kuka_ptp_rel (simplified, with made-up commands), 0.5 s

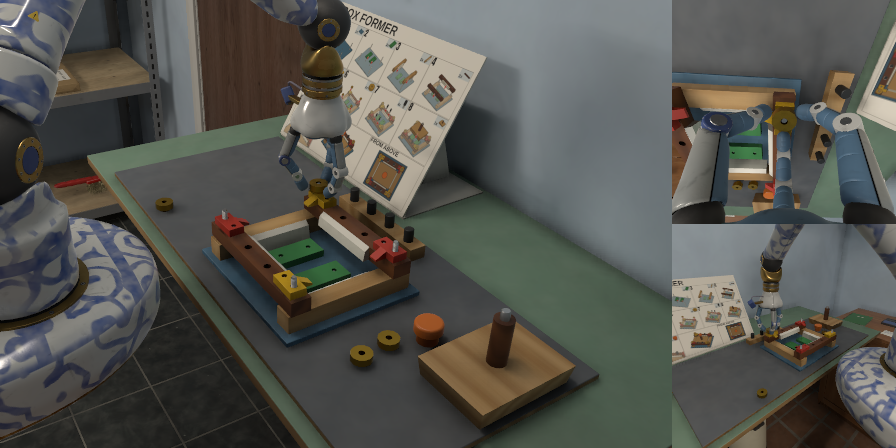R joints -46 44 -50 101 42 55 4, 526 91 100, 0 2 -100, 90 -44 0, 35, tips 0 -25 146, 21 13 146, -23 12 147. Torso joints 580. Base. Camera 1 -744 609, 48 71 -51, 84 -54 3

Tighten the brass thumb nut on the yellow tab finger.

PTP_REL {A1 8.04, A2 -5.07, A3 12.57, A4 0.14, A5 -10.75, A6 -4.79, A7 -53.42}
GRIP(34.6)
